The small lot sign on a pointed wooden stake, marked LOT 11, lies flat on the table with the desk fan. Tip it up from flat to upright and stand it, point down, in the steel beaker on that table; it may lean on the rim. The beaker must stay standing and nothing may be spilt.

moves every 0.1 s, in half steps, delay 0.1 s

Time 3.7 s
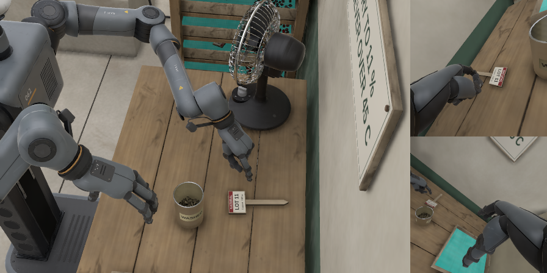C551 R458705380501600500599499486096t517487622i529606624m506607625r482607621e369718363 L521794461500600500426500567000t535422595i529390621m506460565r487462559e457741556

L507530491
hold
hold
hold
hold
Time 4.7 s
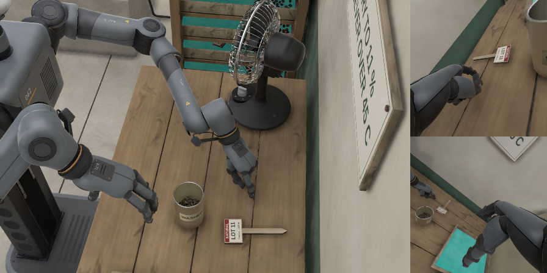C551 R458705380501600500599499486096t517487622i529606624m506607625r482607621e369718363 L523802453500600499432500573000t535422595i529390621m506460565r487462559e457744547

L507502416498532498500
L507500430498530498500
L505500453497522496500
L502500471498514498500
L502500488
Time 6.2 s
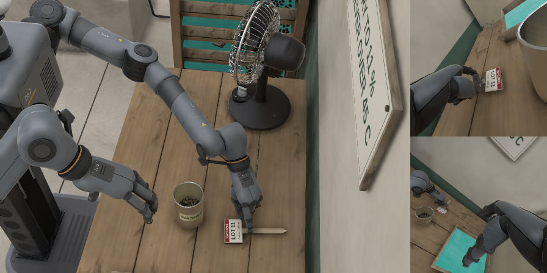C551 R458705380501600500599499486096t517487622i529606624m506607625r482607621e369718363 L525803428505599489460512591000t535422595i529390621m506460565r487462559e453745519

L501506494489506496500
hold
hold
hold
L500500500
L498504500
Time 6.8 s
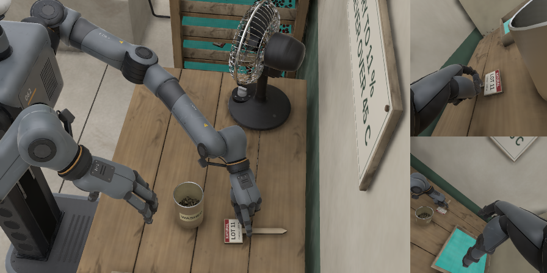C551 R458705380501600500599499486096t517487622i529606624m506607625r482607621e369718363 L525804427507598482464519591000t535422595i529390621m506460565r487462559e452746519

L496508499
L496512499
L498512498
L498510500
L498510500
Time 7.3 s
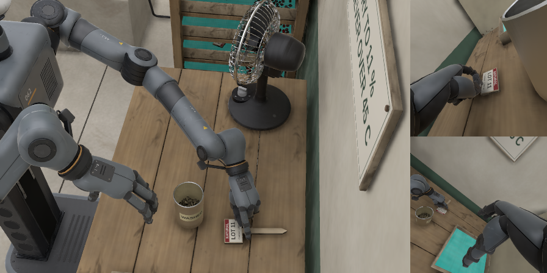C551 R458705380501600500599499486096t517487622i529606624m506607625r482607621e369718363 L524807426507598482464519591000t535422595i529390621m506460565r487462559e452747518

L500512502
L500512500
L500510500
L500510500
L500508500
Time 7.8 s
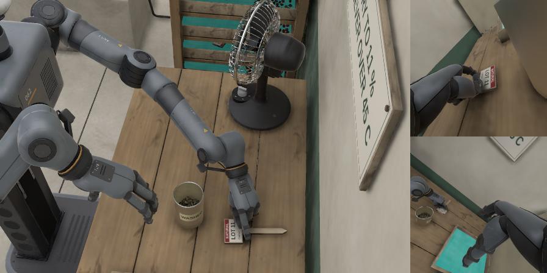C551 R458705380501600500599499486096t517487622i529606624m506607625r482607621e369718363 L524810426507598482464519591000t535422595i529390621m506460565r487462559e451748517

L500508500
L500512502502500500500
L500498500500500500500
hold
hold
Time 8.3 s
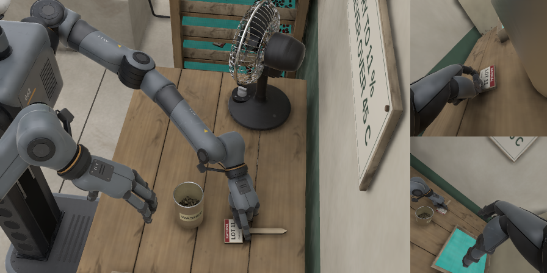C551 R458705380501600500599499486096t517487622i529606624m506607625r482607621e369718363 L524811426507598481464520591000t535422595i530390621m506460565r487462559e450748516

L500500500502500500500
hold
hold
L494498511504500501500
L488496526509500503500
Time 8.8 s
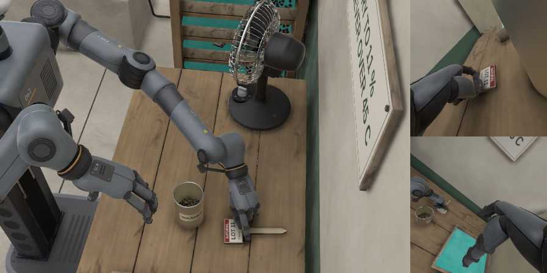C551 R458705380501600500599499486096t517487622i529606624m506607625r482607621e369718363 L524810426507598482464519591000t535422595i530390621m506460565r487462559e450748516

L487494547511500504500
L491492560511500506500
L492492568513500506500
L492492568515500506500
L492492568513500506500
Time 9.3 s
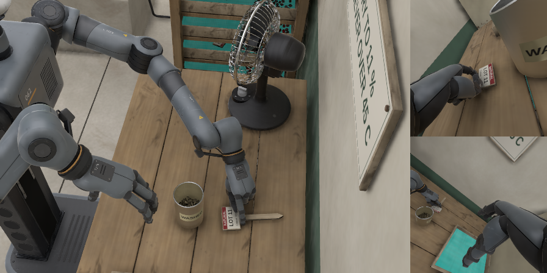C551 R458705380501600500599499486096t517487622i529606624m506607625r482607621e369718363 L521808443503600495463506593000t535422595i530389620m506460565r487462559e455749536

L491492568511500506500i500502500e509486557
L489496569
L490498566
L490500554502500502500
L494498537i500499500
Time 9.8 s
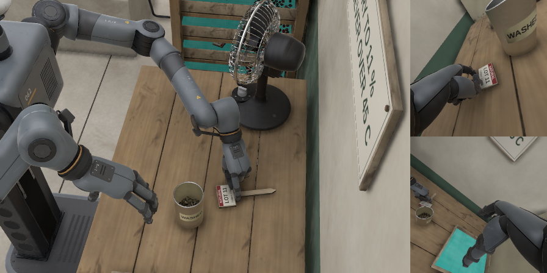C551 R458705380501600500599499486096t517487622i529606624m506607625r482607621e369718363 L519808460500600500463500593000t535422595i529391620m506460565r487462559e456747551

L496488513
L499476496
L503464493
L501460496
L500474498
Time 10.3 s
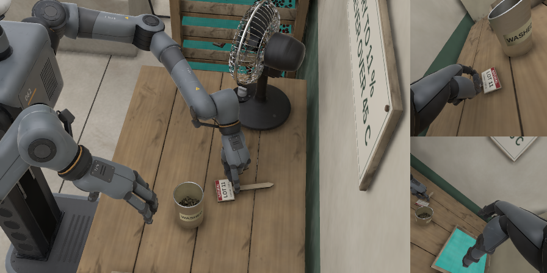C551 R458705380501600500599499486096t517487622i529606624m506607625r482607621e369718363 L518802462500600500463500593000t535422595i530390620m506460565r487462559e456746555

hold
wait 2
Lt500502502
L500498500t499517516i500501501m500499501
Lt494542529i500503503m500498505r500499502
Lt489567527i500504503m500498507r500499504
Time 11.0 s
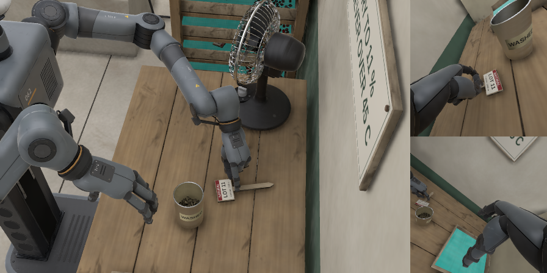C551 R458705380501600500599499486096t517487622i529606624m506607625r482607621e369718363 L518800462500600501463499593000t535426599i530390621m506460565r487462559e456744555

Lt486566513i499504502r500498506
Lt487549500m500498505r500498505
Lt491527496
Lt496513497r500499502
Lt498506498m500499501
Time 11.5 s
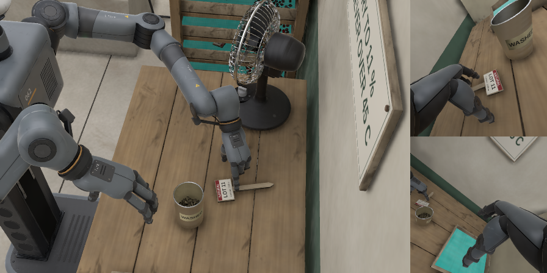C551 R458705380501600500599499486096t517487622i529606624m506607625r482607621e369718363 L518800462500600501463499593064t519507624i529394623m506457574r487460566e456744555

hold
hold
L499502494t500496501i499510501
L500502490t500490502i499516501
L503502483500502500500t500485501i499515498
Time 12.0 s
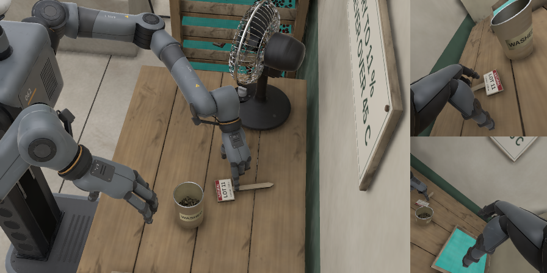C551 R458705380501600500599499486096t517487622i529606624m506607625r482607621e369718363 L518800462500600500463499593068t517512622i529397624m506456575r487460567e456744555

L507504481t500486496i499513491
L509504478t500489492i499513485
L509504480498502498500t500489486i499511488
L511506482t500489488i500503493
L514508484500502500500t500491492i500503498
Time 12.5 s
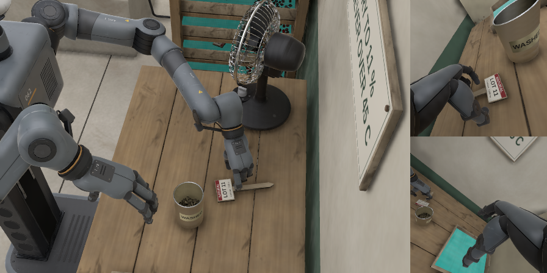C551 R458705380501600500599499486096t517487622i529606624m506607625r482607621e369718363 L520801456500600500464500593034t517490616i527423611m506456575r487460567e457745548

L514506486t500497497
L512506488500502500500t500499499i500501500
L511506490t500496499i500503499m500500499r500500499
L507504495t500499500i500501500m500500501r500501500
Lt500497499i500503499m500500499r500500499
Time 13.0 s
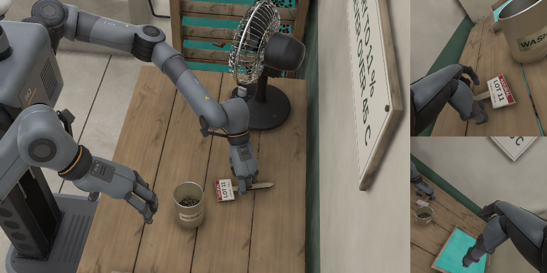C551 R458705380501600500599499486096t517487622i529606624m506607625r482607621e369718363 L524803453500600500466500594024t517482608i526426609m506456575r487460567e457745541

Lt500501500i500499500m500500501r500500501
Lr500499500
Li500499501r500500501
hold
L500504500
L502510502m500500499
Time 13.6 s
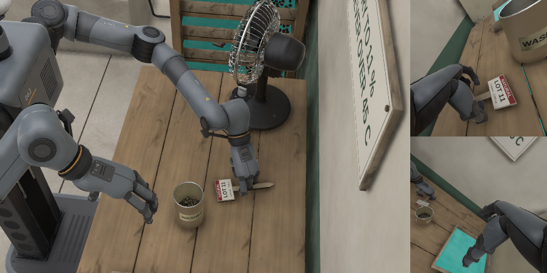C551 R458705380501600500599499486096t517487622i529606624m506607625r482607621e369718363 L524803452500600500466500594023t517481607i526426609m506456575r487460567e457745540

L500512502r500500499
L500512502
L500510500
L500510500
L500510500
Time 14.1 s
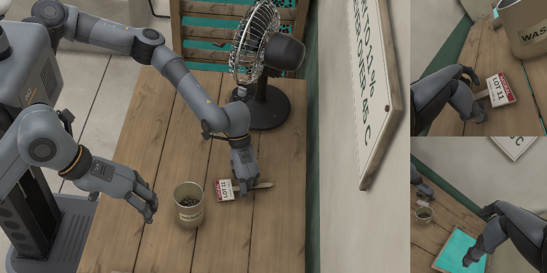C551 R458705380501600500599499486096t517487622i529606624m506607625r482607621e369718363 L524806453500600500466500594023t517481607i526426609m506456575r487460566e457746539

L500512500
L500512500
L500510500
L500510500
L500510500
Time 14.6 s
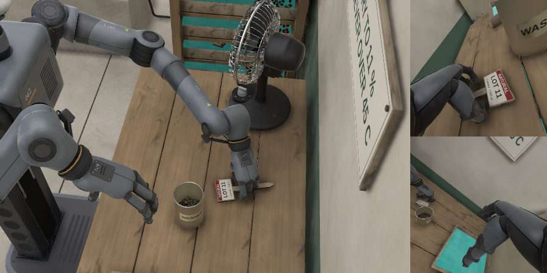C551 R458705380501600500599499486096t517487622i529606624m506607625r482607621e369718363 L524810452500600500466500594023t517481607i526426609m506456575r487460566e456748538

L500508500
L498508500
L500500500i500499500
hold
L500500500
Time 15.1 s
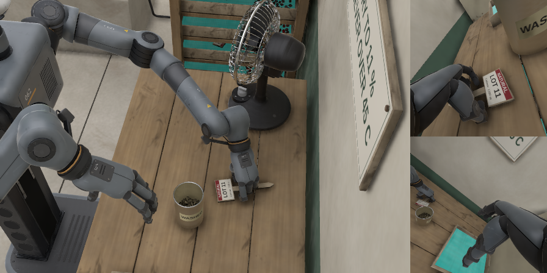C551 R458705380501600500599499486096t517487622i529606624m506607625r482607621e369718363 L524810452500600500466500594024t517481607i526426609m506456575r487460566e456748538

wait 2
Li500500501
Lt500499500i500501500
L500500502t500495500i500505500
hold
Li500505500
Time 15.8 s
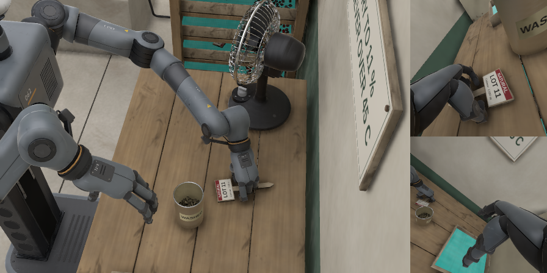C551 R458705380501600500599499486096t517487622i529606624m506607625r482607621e369718363 L524810452500600500466500594022t517480607i526428609m506456575r487460566e456748538

Lt500498500i500505500
Li500505500
Lt500498500i500505500
Lt500497500i500505500
Lt500496500i500505500
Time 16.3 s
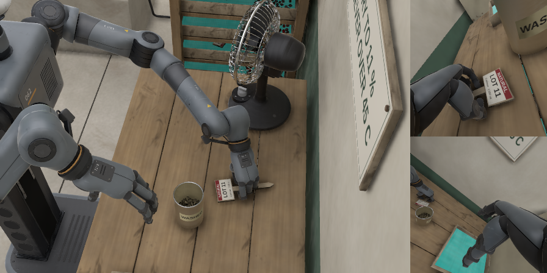C551 R458705380501600500599499486096t517487622i529606624m506607625r482607621e369718363 L524810453500600500466500594013t517476607i526436609m506456575r487460566e456748538

Lt500496500i500505500
Lt500496500i500505500
Lt500497500i500505500
Lt500501500i500501500
Lt501497499i500503498m500500499r500500499
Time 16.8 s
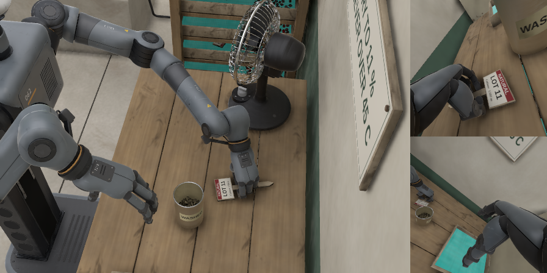C551 R458705380501600500599499486096t517487622i529606624m506607625r482607621e369718363 L524810453500600500466500594005t517471608i525443609m506456575r487460566e456748538

Lt501493497i500506496m500500497r500500497
Lt501491496i499507495
Lm500500497r500500497
Lt501491497i499509495m500500497r500500497
Lm500500497r500500497
L500498500m500500497r500500497
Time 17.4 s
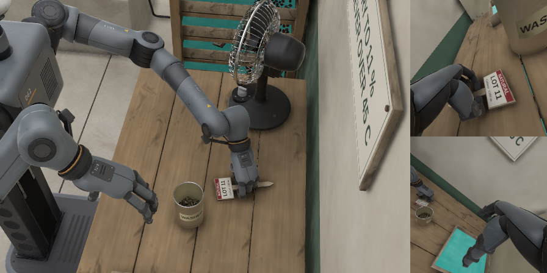C551 R458705380501600500599499486096t517487622i529606624m506607625r482607621e369718363 L524810453500600500466500594004t517470607i525443608m506456570r487460562e456748538

L500496500
L500490500m500500497r500499497
L498484500
L498476500m500500497
L500468500r500499499
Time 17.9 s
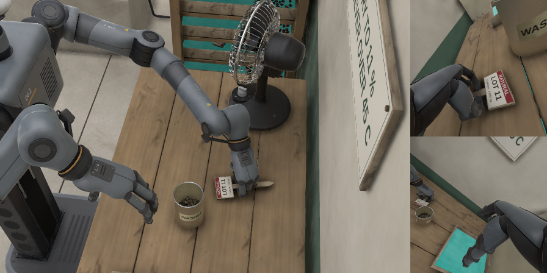C551 R458705380501600500599499486096t517487622i529606624m506607625r482607621e369718363 L524808452500600500466500594004t517470607i525443609m506456566r487459558e456747539

L500466500
L500470500m500499499r500499499
L500480500
L500492500
hold
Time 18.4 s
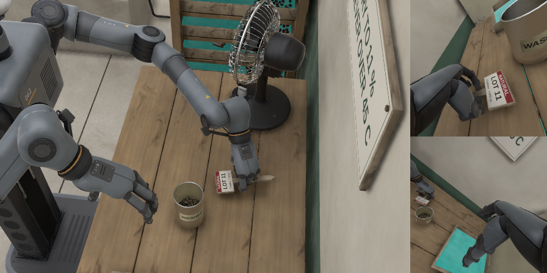C551 R458705380501600500599499486096t517487622i529606624m506607625r482607621e369718363 L524801452500600500466500594004t517470607i525443609m506455564r486458557e457744541

hold
L488488502499494508500
L478476503497486519500
L472466504496482525500
L466460505494480529500
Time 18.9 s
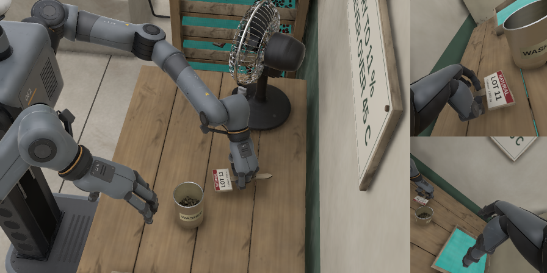C551 R458705380501600500599499486096t517487622i529606624m506607625r482607621e369718363 L521797453491600498460498591004t517470607i525443609m506455564r486458556e457743543

L464456502492478530500
L464456500492478530500
L465454497491478530500e502486524
L469454497491478530500
L469454495488478528500
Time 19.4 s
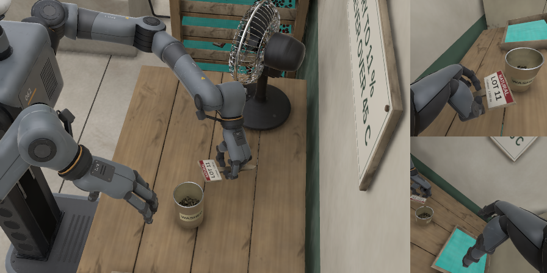C551 R458705380501600500599499486096t517487622i529606624m506607625r482607621e369718363 L511786453468594488444492582004t517470607i525443609m506455564r486458556e458741549

L469454495488478528500
L470454492486478527500
L474454490484478527500
L476456490484478527500
L478456487484478525500
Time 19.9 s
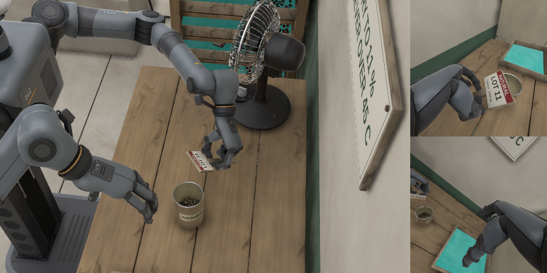C551 R458705380501600500599499486096t517487622i529606624m506607625r482607621e370718363 L502772450448579466430483569004t517470607i525443609m506455564r486458556e457741557

L477456485481478523500
L479458485479478523500
L483460484479478523500
L485464484479478522500e493508519
L487464482477478520500
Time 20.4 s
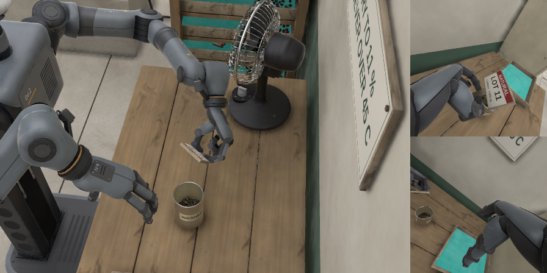C551 R458705380501600500599499486096t517487622i529606624m506607625r482607621e370718363 L497761445443560444421478557004t517470607i525443609m506455564r486458556e455744561

L487468482477478520500
L491472481475478518500
L491476481475478518500
L491480481474478516500
L493484481474476516500
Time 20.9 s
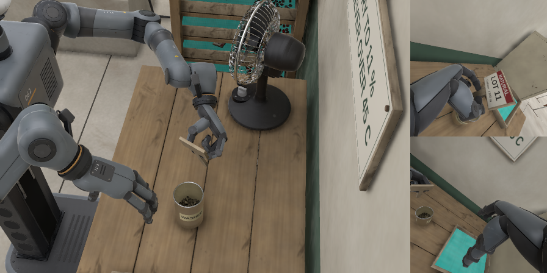C551 R458705380501600500599499486096t517487622i529606624m506607625r482607621e369718363 L494751439449532420414474544004t517470607i525443609m506455564r486458556e452750565

L493490479474476514500
L491496479472478513500
L489502481472478513500t503491497i499510494
L487506484474480512500
L482510489481484507500
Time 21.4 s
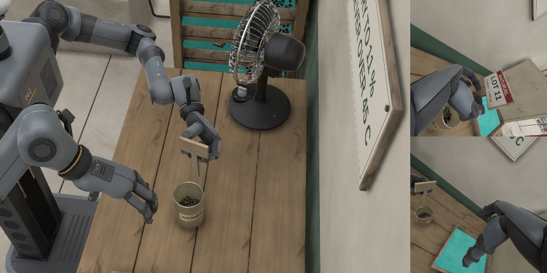C551 R458705380501600500599500486096t517487622i529606624m506607625r482607621e369718363 L492748433464507407410472533004t517470607i525443609m506455564r486458556e446764563

L483510493488490504500
L489506498494496501500
hold
L500500500
hold
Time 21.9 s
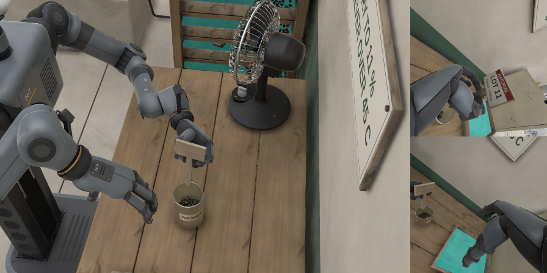C551 R458705380501600500599499486096t517487622i529606624m506607625r482607621e369718363 L489749431472496404408472528004t517470607i525443609m506455564r486458556e438776558

L500502500
L500512502500500498500
L503528508498500498500
L506542515494500499500
L509552521490498500500
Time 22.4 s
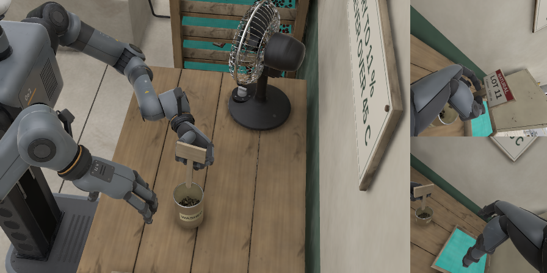C551 R458705380501600500599499486096t517487622i529606624m506607625r482607621e369718363 L489753432471495404408473529004t518470607i525443609m506455564r486458556e437777559

L509554519490498502500
L508552511492500503500
L503540504
L500528500
L500514500
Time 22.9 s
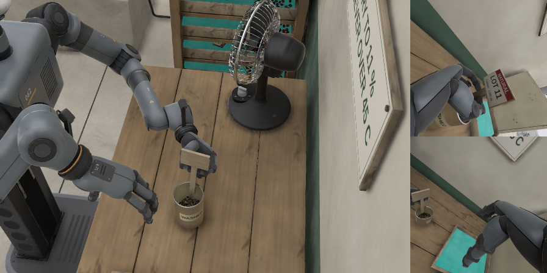C551 R458705380501600500599499486096t517487622i529606624m506607625r482607621e369718363 L491766435472488405408474530004t518470607i525443609m506455564r486458556e432780562

hold
hold
L498502500
L498506500
L500508498
L500510498
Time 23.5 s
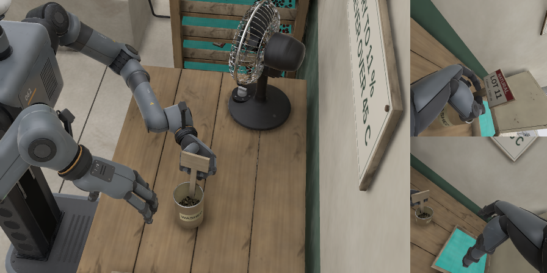C551 R458705380501600500599499486096t517487622i529606624m506607625r482607621e369718363 L491768435472488405408474530004t518470607i525443609m506455564r486458556e432780562

L498510498
L498512500
L498510500
L500510498
L500510498
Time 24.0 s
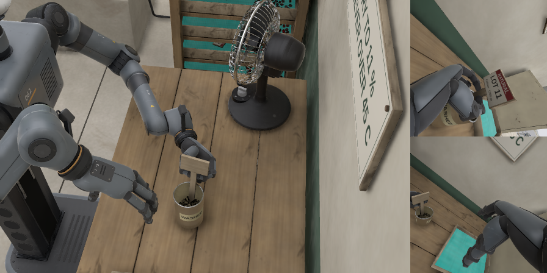C551 R458705380501600500599499486096t517487622i529606624m506607625r482607621e369718363 L491771435472489405408474530004t518470607i525443609m506455564r486458556e431780562

L500510498
L500512500
L498512500
L498512500
L498510498
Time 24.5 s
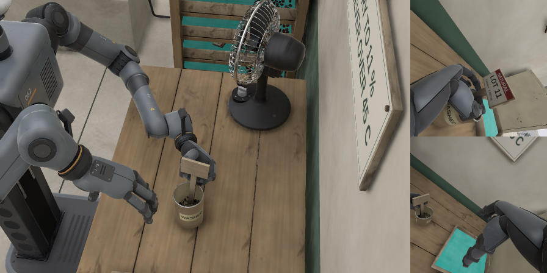C551 R458705380501600500599499486096t517487622i529606624m506607625r482607621e369718363 L491774435472489405408474530004t518470607i525443609m506455564r486458556e431781562

L500510498
L500510498
L500508500
L500504500
hold
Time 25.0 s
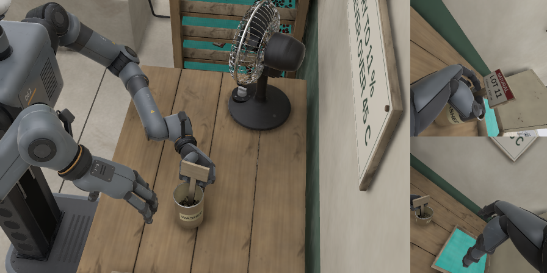C551 R458705380501600500599499486096t517487622i529606624m506607625r482607621e369718363 L490777434472489405408474530004t518470607i525443609m506455564r486458556e431781561

hold
hold
hold
hold
L500500502t501493498i500509495
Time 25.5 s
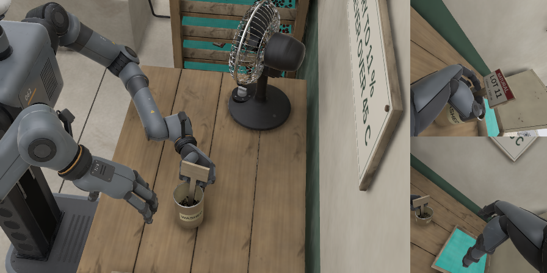C551 R458705380501600500599499486096t517487622i529606624m506607625r482607621e369718363 L490777434472489405408474530004t518470607i525443609m506455564r486458556e431781561

Lt501497499i500504498
L501500504t500501500i500499500
L501500504
L501500506t500502500i500498500
L502500510t500503500i500498500
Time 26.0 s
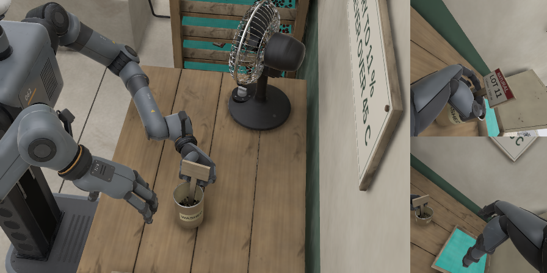C551 R458705380501600500599499486096t517487622i529606624m506607625r482607621e369718363 L491777435472488405408474530006t518471607i525441609m506455564r486458556e431781562

L504500514t500505501i501495500m500500501r500500501
L505498519t500509501i501488500m500501505r500501505
L509498529t499511501i501486500m500502507
L510498541t499500500i500497500m500501507r500501505
L515492554t500501499i500497500m500500506r500501505
